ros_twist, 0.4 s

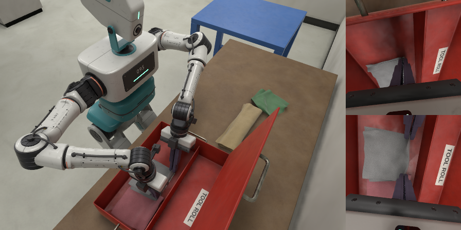R 470 -327 38, 11 8 -99, 99 5 11, 2. L 462 -201 38, 13 -37 -92, 99 5 12, 4. Base. Camera 715 -578 904, -37 53 -76, 82 57 1

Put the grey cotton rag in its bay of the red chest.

right_twist: {linear: {x: 0.010, y: -0.001, z: -0.016}, angular: {x: 0.00, y: 0.02, z: 0.00}}
right_gripper: {position: 0.003}
left_twist: {linear: {x: 0.010, y: 0.002, z: -0.015}, angular: {x: 0.00, y: 0.01, z: -0.01}}
left_gripper: {position: 0.002}
cmd_vel: {linear: {x: 0.000, y: 0.000}, angular: {z: 0.000}}
